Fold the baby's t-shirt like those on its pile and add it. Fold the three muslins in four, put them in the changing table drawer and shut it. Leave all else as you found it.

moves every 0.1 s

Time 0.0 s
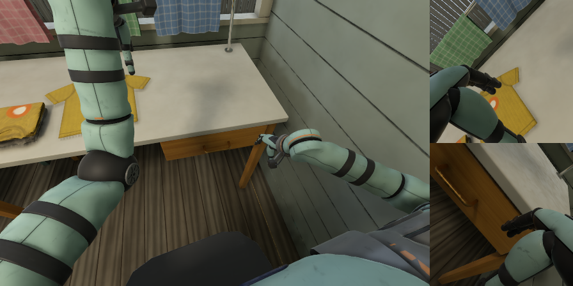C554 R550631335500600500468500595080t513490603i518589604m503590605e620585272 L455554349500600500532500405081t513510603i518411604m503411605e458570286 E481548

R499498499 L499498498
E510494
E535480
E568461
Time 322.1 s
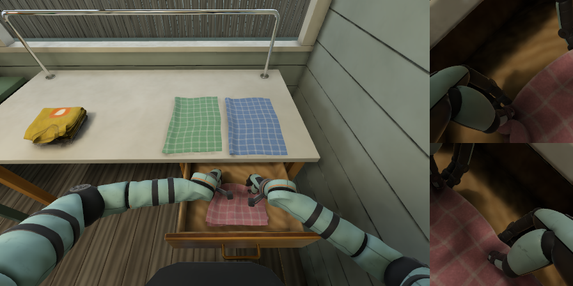C550 R535661326483598498488500599000t514536602i518548604m504549604e600611253 L506660331517598498487500401000t514463602i519452605m503455603e425598287 E500543

R500498500502500500500t500507498i500493498m500497500 L499498501502500500500t501492497i498509497m500501500
R500498501503500500500t499497501i500501500m500501501 L500498501503500500500t500502500i499502499m500496501
R500498502503500500500t498490503i500505501m499504501 L500498501504500499500t499509502i499497500m500494502
R500498503504500500500t498490503 L500498501504500499500t500510502i500496500m500494502
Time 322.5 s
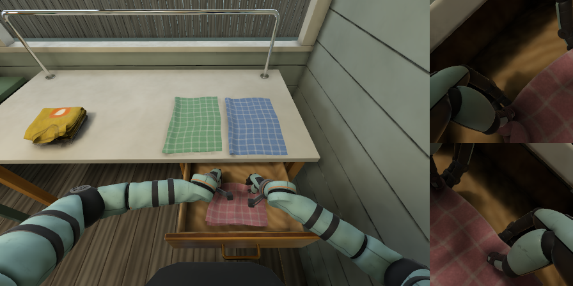C550 R535661327483598502488496599004t514533603i518549605m504550605e600611252 L506660332518598502487504401001t513466603i518452605m503451604e425599287 E500543

R499498504505500501500t499487502i500509501m500507501 L499498502505500499500t500512502i500493501m500494501
R499498505506500501500t500496500i500503500m500502500 L499498502506500499500t500506501i500496501m500497501
R500497506507500501500t500493500i500506500m500506500 L499497502506500499500t500506500i500495500m500495500
R500496507507500501500t500499500i500501500m500501500 L500497502507500499500t500502500i500498500m500498500
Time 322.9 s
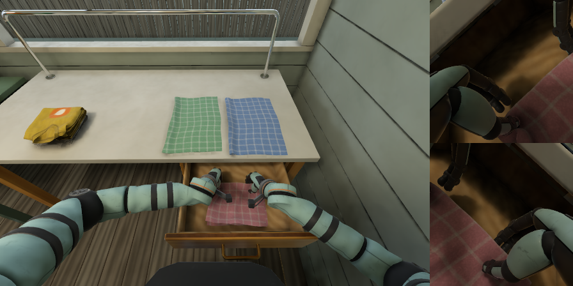C550 R535661329482598509488489599019t513523605i518556605m503555605e599612250 L506660333519598508487511401017t513475604i518446606m503446605e425600285 E500543

R499497507506500501500t500494500i500506500m500506500 L500497502506500500500t500504500i500496500m500495500e501500499
R500497505504500500500t500495500m500505500 L499497502505500500500i500497500m500497500
R500498502502500500500
hold
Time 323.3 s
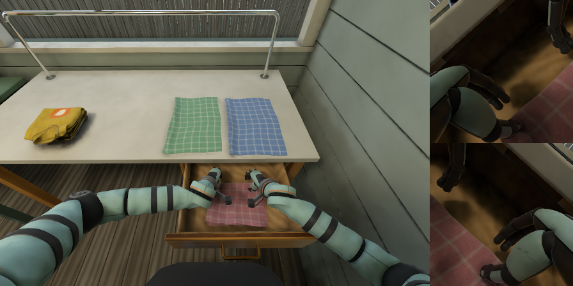C550 R535660333481597516488482598031t512518605i518561605m503561605e599612250 L505659335519597516487519403025t513479604i518442605m503442605e425601285 E500543

hold
hold
hold
R500491496 L500492495t500502500i500499500m500499500
R500484493t500499500i500501500m500501500 L500485491499500500500t500503500i500498500m500497500
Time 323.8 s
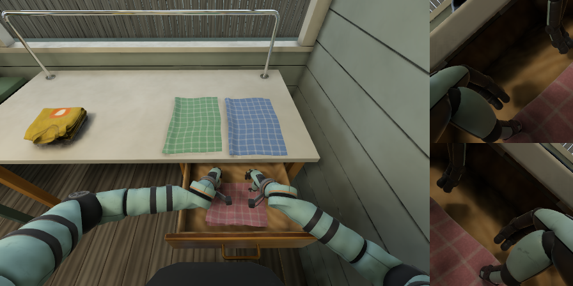C550 R535658332480597516488481597033t512516605i518562605m503563605e599612250 L505657333519597516487519403027t513480604i518441605m503441605e424601284 E500543

R500477490499500500500 L500477487i500497500
R499470488t500498500i500502500m500501500 L500471485499500500500t500502500e492496502
R498465487498500499500m500501500 L499467485498500500500t500502500i500497500m500498500e492494504
R498463488497500499500t500498500i500502500m500502500 L498464485497500500500t500503500m500498500e493494503
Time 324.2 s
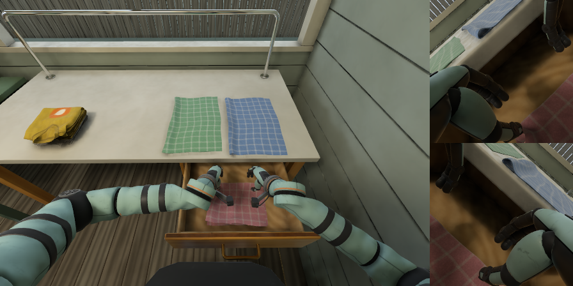C550 R535647327481597514488483598036t512515605i518564605m503564606e602611249 L505646328520597514488517402032t512483604i518438605m503438605e421599285 E500543

R496461489497500500500 L497462487497500501500i500498500m500497500e494493504
R495460491497500500500t500498500i500502500m500502500 L496461489497500501500t500503500i500498500e496492505
R494460495497500499500t500498500i500502500m500502500 L495461494497500500500t500503500i500497500m500497500e496490507
R492461501497500499500 L493461501497500500500e496486510
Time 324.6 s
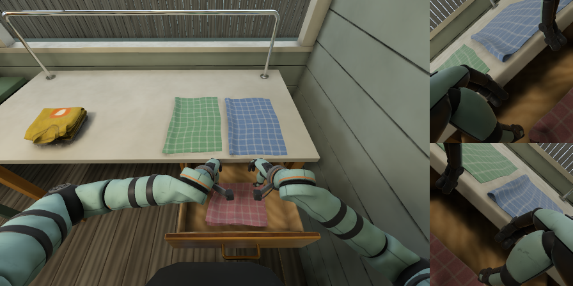C550 R533628324482598510488488599041t512513605i518566605m503566606e603609254 L503628324519598509487512402039t512486604i518435605m503435605e418596287 E500543

R489462509497500500500t501497500i500503500m500503500 L490462509497500501500t500504500i500496500m500496500e495482513
R487463516496500501500i500502500m500502500 L488464516497500501500t500502500i500498500m500498500e493478514
R486471521496500501500t500496500i500504500m500504500 L486471520497500500500t500505500i500496500m500496500
R485479524497500501500t500498500i500502500m500502500 L486478523497500500500t500502500i500498500m500498500
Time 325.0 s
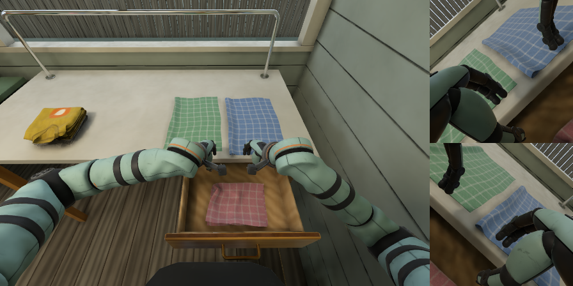C550 R527614331480598504488494599047t513510605i518570605m503570606e596605268 L498614331518598505487507401047t512490604i518431605m503431605e415587292 E500543

R484485527498500501500t500496500i500504500m500504500 L485484527497500500500t501505500i500496500m500496500
R484488531498500502500i500502500m500502500 L484488530t501502500i500498500m500498500
R484490535498500502500t500496500i500504500m500504500 L484491533499500501500t500504500i500496500m500496500
R484492537i500502500m500502500 L484492536499500501500t500502500i500498500m500498500
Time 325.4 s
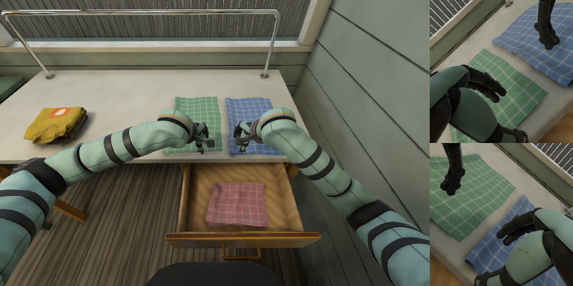C550 R521610344479598500488497599053t513507605i518572605m503572606e588600281 L492610343518598502487504401052t513493604i518428605m503428605e412580294 E500543

R485494538500500501500t500496500i500503500m500503500 L485495536499499500500t500504500i500496500m500496500
R486496538500500501500i500503500m500503500 L485496535t500502500i500498500m500498500
R487498536t500497500 L486498534500500500500t500503500i500497500m500497500
R487500536t500497500i500503500m500503500 L487499534
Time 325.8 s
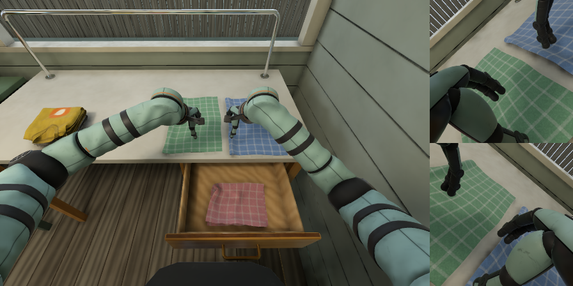C550 R514609362478597499488498599061t513502605i518576605m503576606e578594290 L485609361518598500487502401060t513497604i518424605m503424605e412577296 E500543

R488502536 L488501534t500503500i500498500m500497500
R489503536 L489503534i500498500
R490504534 L490504532t500502500
R492505531t500499500i500501500 L491504529
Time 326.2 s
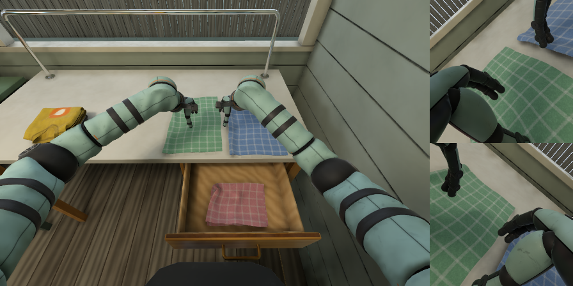C550 R509611378478597499488499599065t512501605i518578605m503578606e568586297 L480611376518598499487502401064t513499604i518422606m503422605e417574299 E500543

R494505524 L493504523t500501500i500499500
R496504517 L495504516
R499502508 L498501508
R500499501
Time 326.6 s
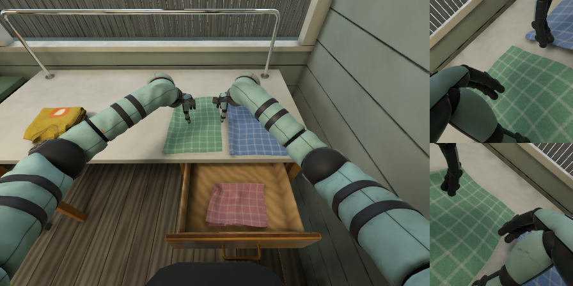C550 R507613385478597499488498599066t512500605i518579605m503578606e562581300 L478613383518598500487502401065t513500604i518422606m503422605e421573301 E500543

hold
hold
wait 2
R501499499 L501499498
L502499498
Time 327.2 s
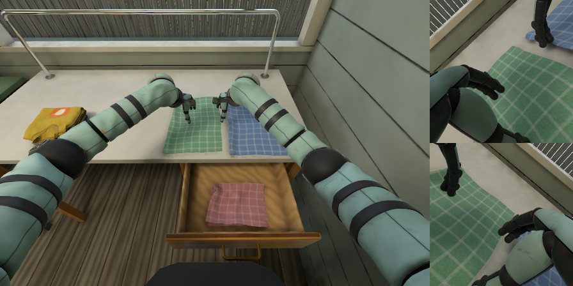C550 R507613385478597500488497599066t512500605i518579605m503578606e562581301 L478613383518598500488502401065t513500604i518422606m503422605e421574301 E500543

hold
R501498498
hold
hold
B500504500
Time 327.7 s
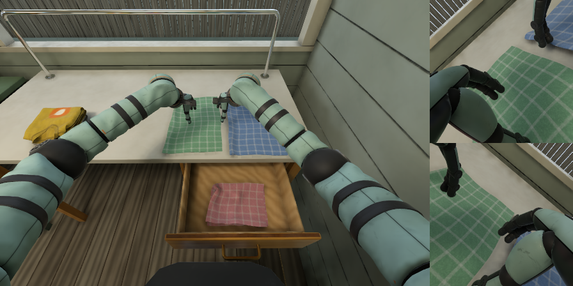C550 R507613385478597500488497599066t512500605i518579605m503578606e562581300 L479613383518598500488502401065t513500604i518422606m503422605e421574301 E500543

B501517500
B503530500
L493499499 B503537500
B503532500
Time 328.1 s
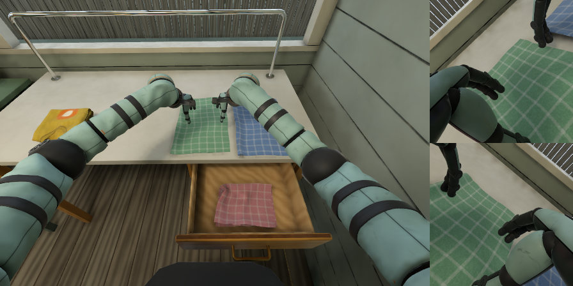C550 R506613385477597500488497599066t512500605i518579605m503578606e557581301 L477613383517599500488502401065t513500604i518422606m503422605e417574301 E500543

B502518500
hold
R513498498
hold
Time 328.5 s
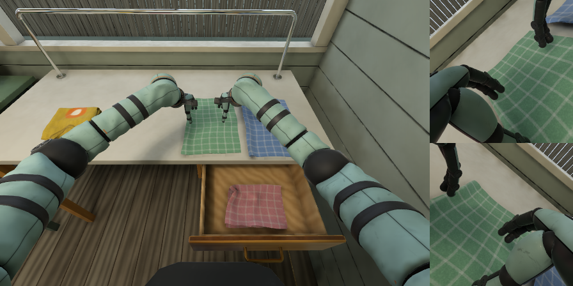C550 R509613385477597500488497599066t512500605i518579605m503578606e563581300 L480613383517598500487502401065t513500604i518422606m503422605e423573301 E500543

hold
hold
hold
hold
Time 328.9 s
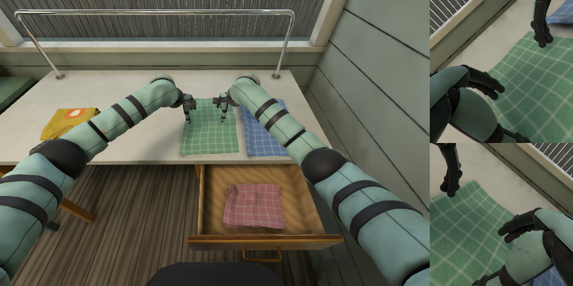C550 R508613385478598500488497599066t512500605i518579605m503578606e563581301 L479613383518598500488502401065t513500604i518422606m503422605e422574301 E500543

hold
R504501501 L503500501500498500500
R504504503500501500500 L503504503500496500500
R503508505500501499500 L502508505500496501500
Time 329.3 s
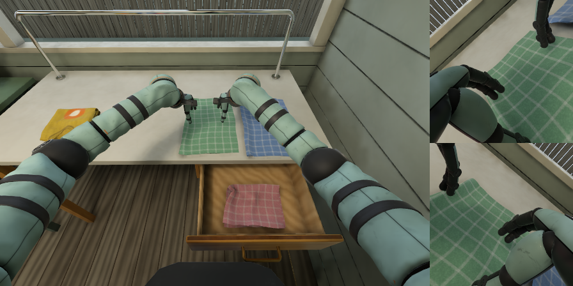C550 R508614386478597500488498599066t512500605i518579605m503578606e561581301 L479614384518598500490502400065t513500604i518422606m503422605e423574301 E500543

R504511507501501499500 L501511507500495501500
R503513506 L502513506500496500500
R502515504500501500500 L502514503501497500500
R501515502 L501515501
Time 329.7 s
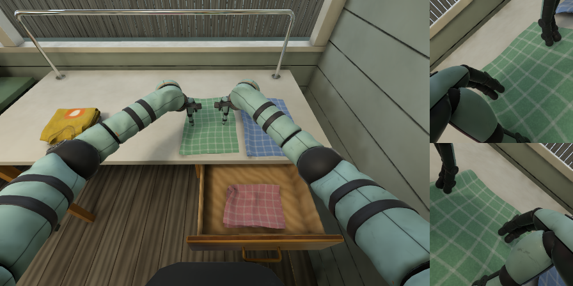C550 R509620389479598500489497599066t512500605i518579605m503578606e559580301 L480619387517598501496502400065t513500604i518422606m503422605e428576302 E500543

R501514500 L499515500
R500511498 L500511499
R500507498 L500507499
R501503498 L500503498
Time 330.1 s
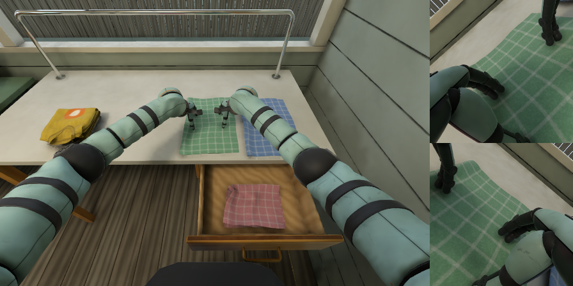C550 R509626390479598501490497599066t512500605i518579605m503578605e557581301 L480626387517598502496503400065t513500604i518422606m503422605e429578301 E500543

Rm500501500
hold
Lt500501500
Rt500501499i500498500m500498500 Lt500499500i500502500m500502500
Rt500503500i500497500 Lt500495500
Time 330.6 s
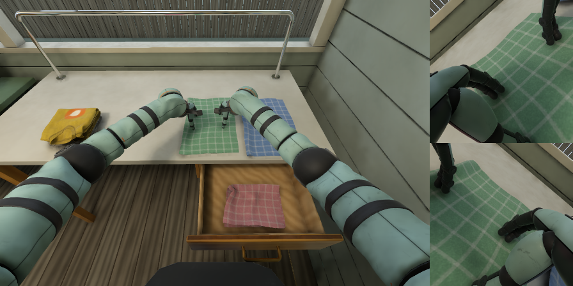C550 R509626390479598501490497599065t513500604i518578605m503578605e556581301 L480626388517599502497503400065t513499604i518422606m503421605e430578302 E500543

Rt500512500i499492500m500495500 Lt500487500i500507500m500505500
Rt501521500i499487500m500491500 Lt501479499i499512500m500508500
Rt501521499i500488500m500490500 Lt501479499i499512500m500509500
Ri500491499m500491499 Li500509499m500509499
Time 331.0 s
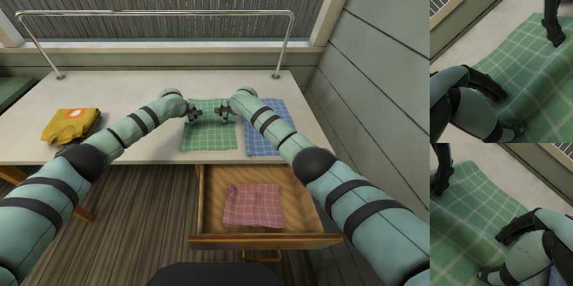C550 R509626390479598500490497599041t514515605i517566605m504572605e556581302 L480626388517599502497503400041t514484604i517433606m503427605e430578302 E500543

Ri500493499m500490500 Lt500493499i500506499m500509500
Rt499503499m500491500 Lm500508500
Rt499500500 Lt499501500m500506501
hold
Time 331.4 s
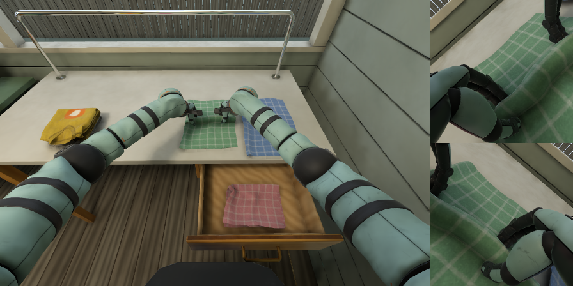C550 R509626390479598501490497599027t514521604i517559605m504562604e557581301 L480626388517599503496503400028t513478603i517439605m504436605e430578301 E500543

Rt499498501m500497501 Lt499502501i500500501
Rt499495501i500503501m500500501 Lt499505501i500497501m500500501
Rt499490501i500509501m500506501 Lt499510501i501493501m500495501
Rt499487501i500512501m500510501 Lt499514501i501490500m500492501
Rt499487500m500510501 L500501499t500513500m500492500
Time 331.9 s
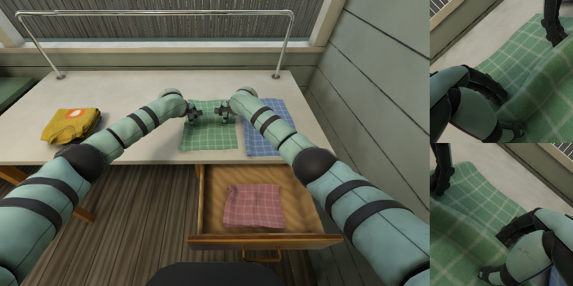C550 R509626390479598501490497599042t513513605i517569606m504567605e557581301 L480626388517599502496503400042t513487605i518431606m504432605e429578302 E500543

Rt499488500m499509501 Lt500512500m500493500
Rt499490499m499507500 Lt500510499m500494500
hold
Rt499500500m500500501 Lt499501500i500502500m500500501
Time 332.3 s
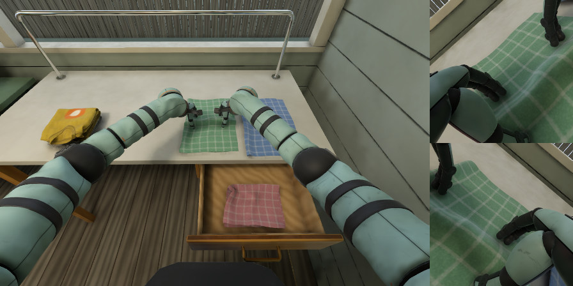C550 R509626390479598501490497599055t513504604i517572606m503573605e556581301 L480626388517599502497503400055t513495604i518428605m504427605e430578302 E500543

Rt500505501m500499501 Lt500492500i499504500m500502500
Rt500514500i500494500m500496500 Lt500483499i499508499m500505500
Rt501522498i500489499m500493499 Lt501476497i499512498m500508499
Rt501521497i500489499m500492499 Lt501479496i500512498m500509499
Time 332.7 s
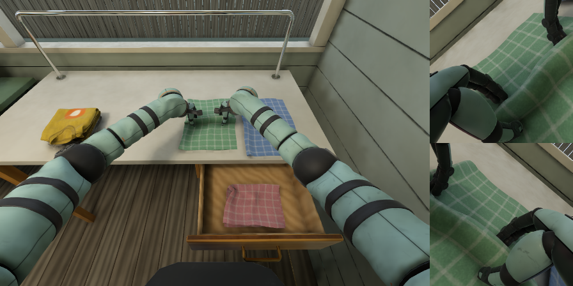C550 R509626390479598501490497599041t514515604i517566606m504570605e556581301 L480626388517599502497503400035t513482603i517437605m504431604e430578302 E500543

Rt501518496i500489498m500490499 Lt500489498m500508499
Rt500507499m500491500 Lt500498500i500503500m500507500
Rt499500501i500497500 Lt499503502i500500501m500505501
Rt499496501i500501500m500496501 Lt499504502i500498501
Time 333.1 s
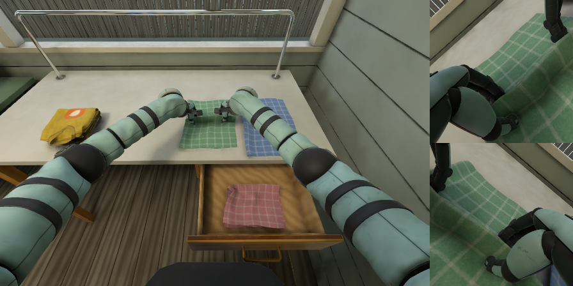C550 R509626390479598501490497599017t514528603i517556604m504560604e557581301 L480626388517599502496503400020t513473603i517443604m504439604e430578301 E500543

Rt499496501m500497501 Lt499504502
Rt499496501i500501500m500498501 Lt500504501
Rt500493501i500504501m500502501 Lt500506501i500496501m500499501
Rt500490501i500507501m500506501 Lt500510501i500493501m500496501
Rt500489501i500507501m500507501 Lt499510501i500493501m500495501
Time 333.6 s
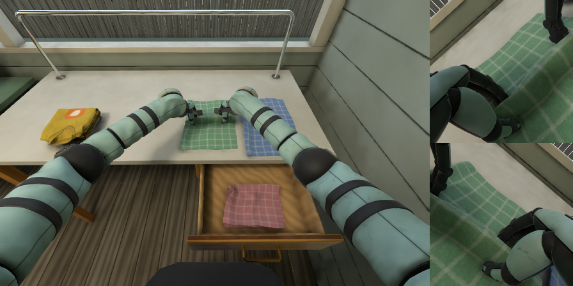C550 R509626390479598501490497599024t513523604i517559605m504559604e557581301 L480626388517599502496503400025t513478604i517440605m504439604e430578302 E500543

Rt499490501m499507502 Lt499510500m499495501
Rt499492500m499507501 Lt499509500m499495501
Rt499493500m499506501 Lt499508500
Lm500496501
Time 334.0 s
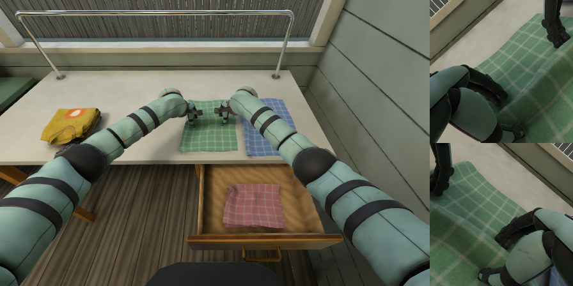C550 R509626390479598501490497599039t513513604i517565605m503565604e556581301 L480626388517599502497503400039t513487604i517435606m503436605e430578302 E500543

Rt500504500i500498500m500501501 Lt500497500i500503499m500499500
Rt501513499i500493499m500497500 Lt501488499i500507499m500502500
Rt501520497i500489498m500494500 Lt501481497i500511498m500505499
Rt501520495i500488497m500493499 Lt501480496i500511498m500506499
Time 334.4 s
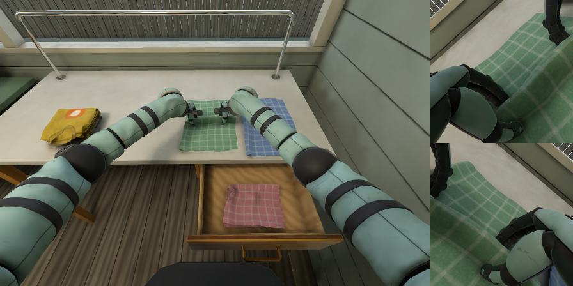C550 R509626390479598501490497599031t513519604i517560605m503564604e556581301 L480626388517599502497503400032t513482604i517439605m503436604e430578302 E500543

Rt500510498i500494499 Lt501489498m500506500
Rt500502500m500496500 Lt500497500i500502500
Rt499496502i500502501m500499501 Lt499503501i500498501m500502501
Rt499490503i500506502m500501502 Lt499509502i500494501m500499501
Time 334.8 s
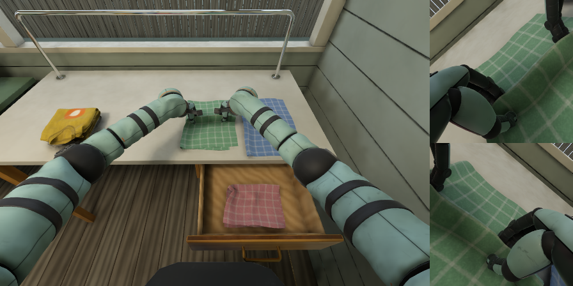C550 R509626390479598501490497599012t514531602i517553604m503558603e557581301 L480626388517599502496503400013t514470602i517447604m504441604e430578301 E500543

Rt499487503i500508502m500503502 Lt499512502i500493501m500498501
Lt499510502i500494501
Rt500492501m500503502 Lt500507501m500497501
Rt500494501m500504502 Lt500506501
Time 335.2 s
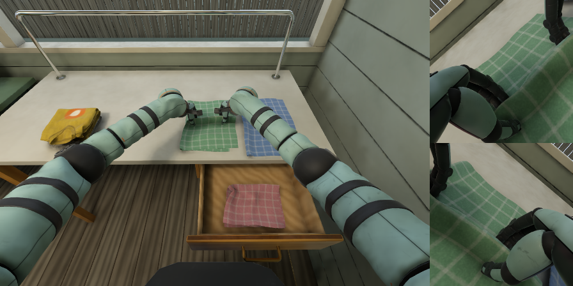C550 R509626390479598501490497599026t513521604i517561606m504559604e557581301 L480626388517599502497503400027t513479604i517439605m504440604e430578302 E500543

Rt499494501 Lm500497502
Rt499497500i500498500m500502502 Lt499501501i500502500m500500501
Rt499499500 Lt500494499i500503499
Lt501486497i500508498m500503499
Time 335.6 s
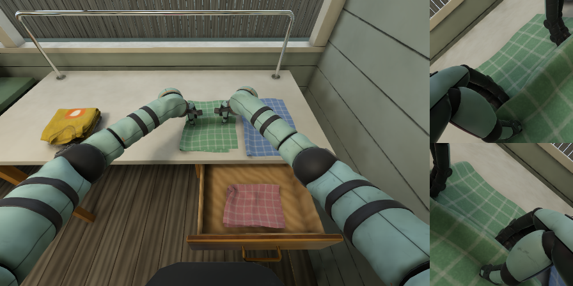C550 R509626390479598501490497599029t513518605i517559606m504559605e556581301 L480626388517599502497503400027t513480604i517441605m504440605e430578302 E500543

Rt499500500 Lt501482495i500510498m500505499
Rt499503500i500498500m500499501 Lt501485496i500509498m500505499
Rt500506499i500496499m500499500 Lt501489496i500507498m500505499
Rt501514497i500491498m500496499 Lt500493498i500505499m500505499
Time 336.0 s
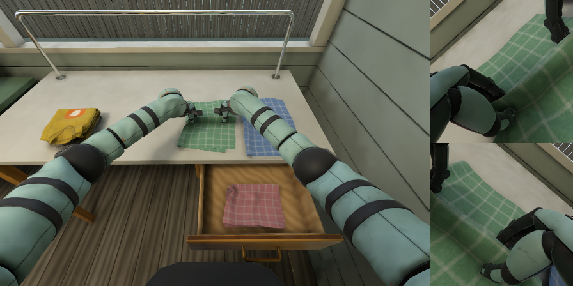C550 R509626390479598501490497599023t513521604i517556605m504558605e557581301 L480626388517599502497503400005t514465601i517449603m504445603e430578302 E500543

Rt502520494i500487496m500493498 Lt499498500i500502500m500503500
Ri500489497 Lt499498500i500503500
Rt501511496i500492497m500495499 Lt499497499m500502500
Rm500496500 Lt500495499i500505499m500503500
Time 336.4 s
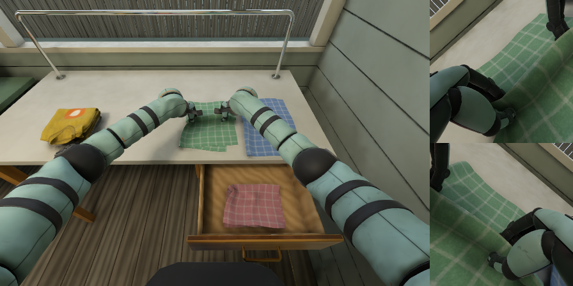C550 R509626390479598501490497599002t514535601i518547603m504551603e557581301 L480626388517598502497503400004t514465601i517450604m504447604e430578301 E500543

Rt500508497i499493498 Lt500491497i500508498m500504500
Rt500509497m500497500 Lt500490496i500508497m500505499
Ri500492498m500497500 Lt500489496i499509497m500505499
Rt501510496i500491497m500496499 Li499509497
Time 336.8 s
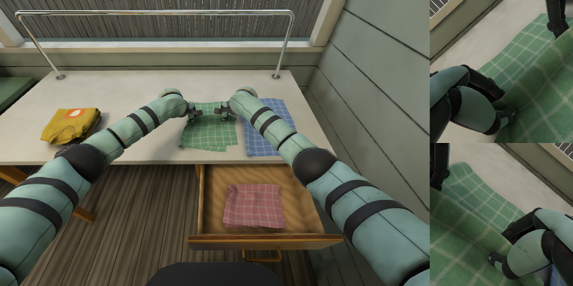C550 R509626390479598501490497599001t514535601i517548604m504549603e557581301 L480626388517598502496503400001t515464602i518451604m504451603e430578302 E500543

hold
Rt501511496i499490497 Lt500489495i500510496m500503499
hold
Rm500497500 Lt500488495
Rt501512496i500489496 Li499510497m500503499
Rt501512495m500496499
Rt501513495i500488495
Ri499488495m500496499 Li500511496m500504499
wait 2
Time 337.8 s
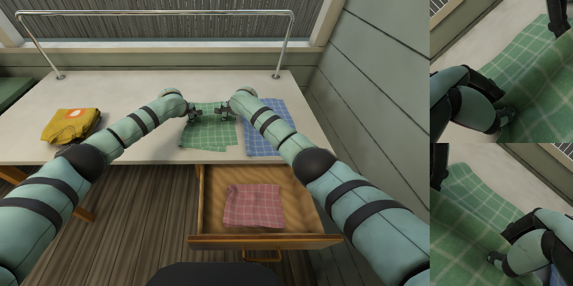C550 R509626390479598501490497599000t514535602i518547605m504547604e556581301 L480626388517598502496503400000t515464602i518451604m503452604e430578302 E500543

hold
Lt500487495
R501499498 L500499499
R501496498 L500496499i499511496
R501491498 L500491499m500504498
R501485498t501514494i499487495m500496498 L500486498i499512496
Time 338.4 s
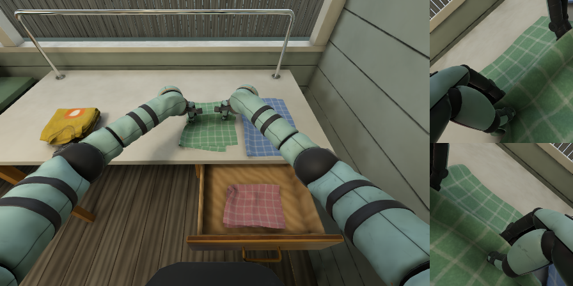C550 R509624389479598500490498599000t514535602i518547605m504547604e557581300 L480624387517599502496503400000t514464603i517451605m503452604e429577301 E500543

R500482496 L500482497t501486494
R500481495 L500481496
R501480495 L500481496i500512495m500504499
R501480495 L500481496
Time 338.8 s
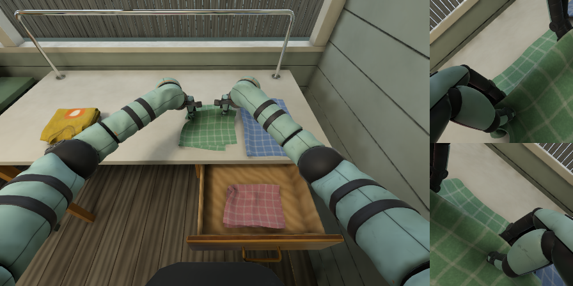C550 R509617389479598501490497599000t514535603i518547605m504546604e560580301 L480617387517599502496503400000t514464603i517452605m503453604e427575302 E500543

R501482495 L500481495
R500484495m500495499 L500483495m501504498
R500485494 L500485496t501485493
R501488495 L500488496
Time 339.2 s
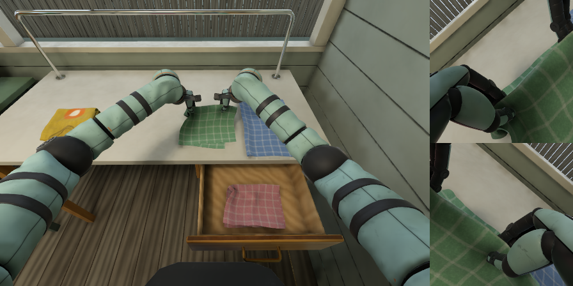C550 R509610387479598501490497599000t514535603i518547605m503545604e561580301 L480610385517599502496503400000t514464603i517452605m504453604e425573302 E500543

R501492496t501515494i499487495 L500492496
L500496498
Rm501495498
Rt500516493i498486494
hold
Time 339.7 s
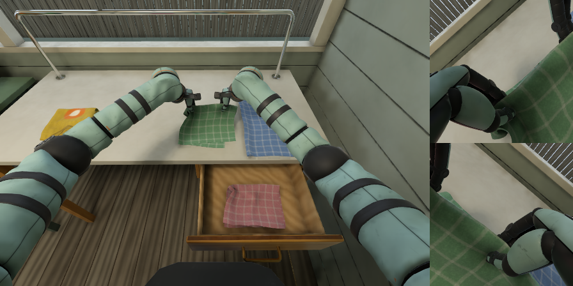C550 R509609386479598500490497599000t515534603i518547605m504545605e562579301 L480609385517599502496503400000t514464603i517452605m504453604e424572302 E500543

hold
hold
R500498498 L499498498
hold
hold
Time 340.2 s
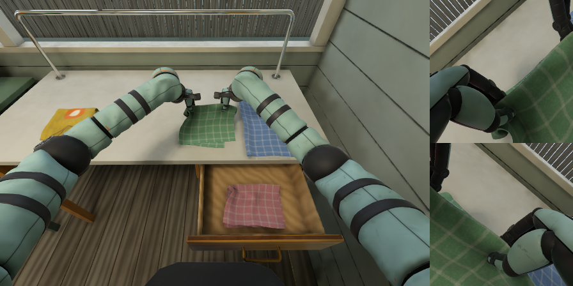C550 R509609386479598500490497599000t513534603i515547605m504545605e562579301 L479609384517599502496503400000t514464603i517452605m504453604e424572302 E500543

hold
hold
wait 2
R498498498 L498498499
R496498498 L496498499
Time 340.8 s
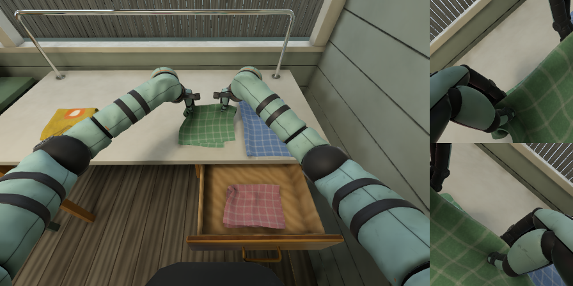C550 R509609386479598500490497599000t513534603i515547605m504545605e561579301 L479609385517599502496503400000t514464603i517452605m504453604e424572302 E500543

R494498498 L493498499
R492498498 L492498499
R491498498 L491498500
R491498498 L490499500
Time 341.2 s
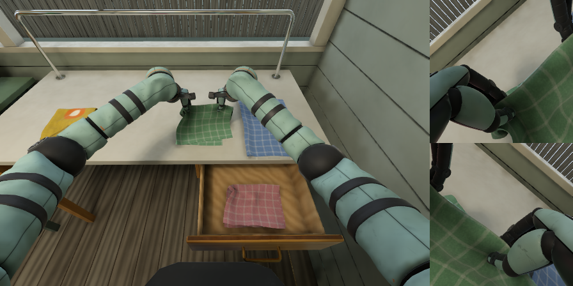C550 R505609386479598500490498599000t513534603i515547605m504545605e559579302 L475609385517599502497503400000t514464603i517452605m504453604e422572301 E500543

R491498499 L490499500
R492498499 L491498500
R494498498 L493498499
R496499498 L495498499
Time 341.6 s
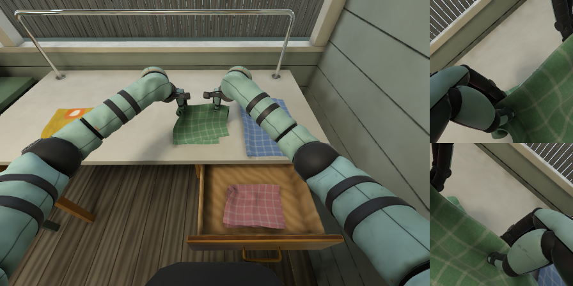C550 R501609386479598500490497599000t513534603i515547605m504545605e556578302 L472609385517598502496503400000t514464603i517452605m504453604e420572301 E500543

R498499498
hold
hold
hold
R501500501502500500500 L500501501501500500500
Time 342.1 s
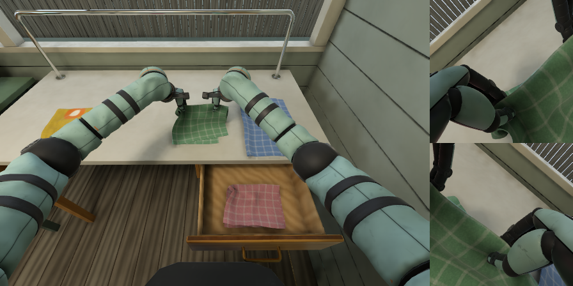C550 R501609386479598501490497599000t513534603i515547605m504545605e556577302 L471609386517598502496503400000t514464603i517452605m504453604e419572301 E500543

R501504505504500500500 L500504505502500500500
R501508508505500500500 L500508508504500500500
R501510510506500501500 L500511509505500500500
R501511511508500501500 L500513509505500500500
